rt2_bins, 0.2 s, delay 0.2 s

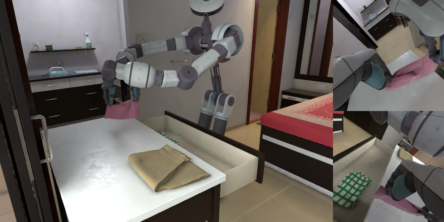R 661 -15 1013, -1 -1 -100, 3 100 -1, 0, tips 18 53 151, 27 67 153, 6 67 152. L 832 -21 1013, 0 0 -100, 2 100 0, 0, tips 20 -55 151, 27 -67 153, 6 -67 153. Base. Camera 1290 1364 1394, -51 -81 -30, -84 54 -3

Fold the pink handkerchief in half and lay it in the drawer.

0 128 128 128 128 128 128 255 128 128 128 128 128 128 128 128 128 128 128 128 128 128 128 255 128 128 128 128 128 128 128 128 128 128 128 128
